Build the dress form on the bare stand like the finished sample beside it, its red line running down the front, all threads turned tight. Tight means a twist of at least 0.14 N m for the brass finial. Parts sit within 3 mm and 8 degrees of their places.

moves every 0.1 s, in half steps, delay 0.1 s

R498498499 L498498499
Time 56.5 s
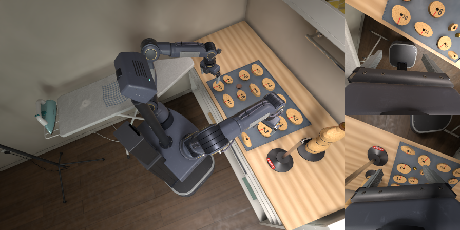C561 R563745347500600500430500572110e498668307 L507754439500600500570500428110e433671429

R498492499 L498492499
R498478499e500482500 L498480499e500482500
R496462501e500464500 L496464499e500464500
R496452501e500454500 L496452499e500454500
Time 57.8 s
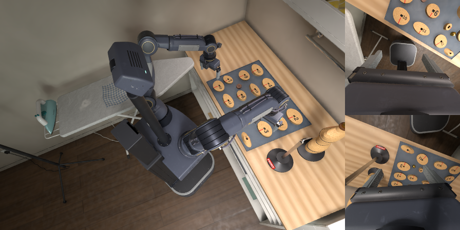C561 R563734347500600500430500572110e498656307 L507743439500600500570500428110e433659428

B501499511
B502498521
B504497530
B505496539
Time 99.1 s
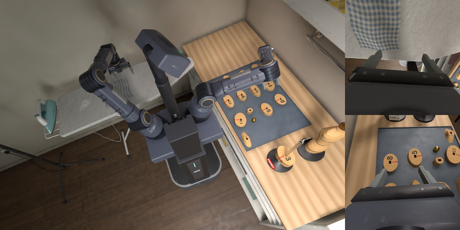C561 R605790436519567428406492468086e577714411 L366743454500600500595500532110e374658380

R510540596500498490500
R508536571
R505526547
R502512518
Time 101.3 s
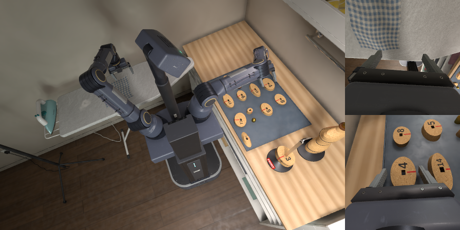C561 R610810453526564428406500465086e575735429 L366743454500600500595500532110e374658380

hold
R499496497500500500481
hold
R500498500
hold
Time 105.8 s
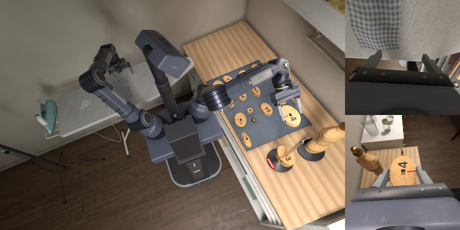C561 R589717345527564428406500465073e507667348 L366743453500600500595500532110e374658380

R524502432
R532504413500502500500e505520475
R535506405e510524471
R533512411e512524472
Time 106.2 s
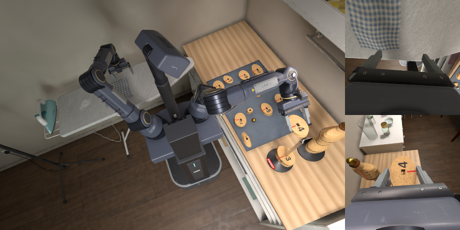C561 R595717330525565428406500467073e507670345 L366743453500600500595500532110e374658380

R524516436e509520480
R514520461e508516484
R507524483
R501526496
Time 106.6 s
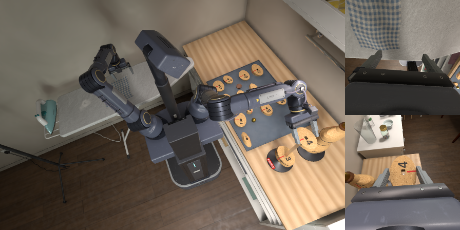C561 R600721318525565428406500467073e509674340 L366743453500600500595500532110e374658380

R500528500
R500526500
R500528500
R499530502
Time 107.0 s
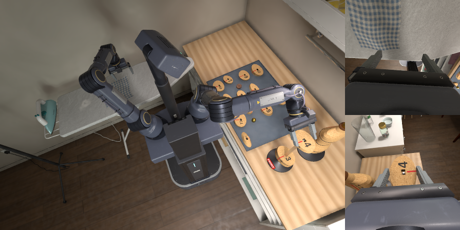C561 R600727317526564428406500467073e511676339 L366743453500600500595500532110e374658380

R499546502e511516488
R501566498e517524482
R499586497e523528480
R501602498e530534477
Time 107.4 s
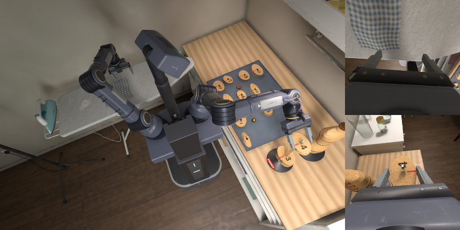C561 R600738318526564428406500467073e513679337 L366743453500600500595500532110e374658380

R501610498e537544474
R501610498e540550474
R501608498e540554474
R501608498e540558476
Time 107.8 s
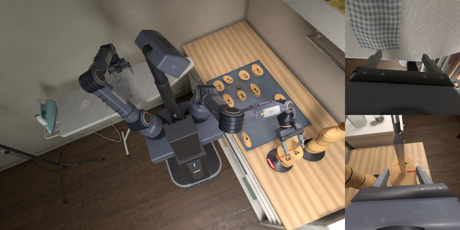C561 R600761318525564428406500467073e520687332 L366743453500600500595500532110e374658380

R500600500e536558479
R500586500e531554482
R500560500e521540487
R500538500500500500513
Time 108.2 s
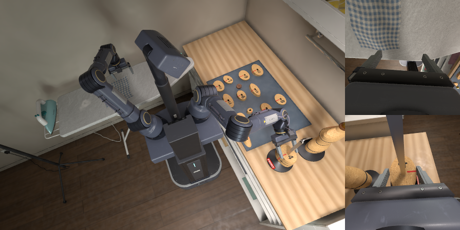C561 R600781318526564428406500467073e528699328 L366743453500600500595500532110e374658380

R500518500
hold
hold
hold
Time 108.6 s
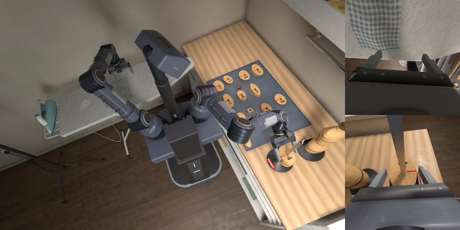C561 R600785318526564428406500467086e530703327 L366743453500600500595500532110e374658380

R498498499
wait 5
R499498502
hold
hold
hold
R493496517
R487494540500500500495
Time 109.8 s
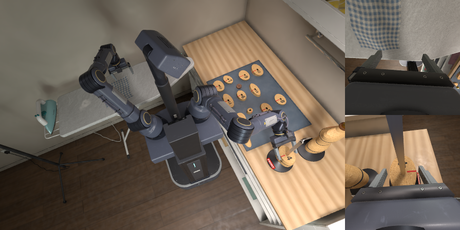C561 R600784318526564428406500467086e530702327 L366743453500600500595500532110e374658380

R480492569
R478494589499500502500e539498521
R478496611496502507500e566506535
R480498622494506513500e587516549
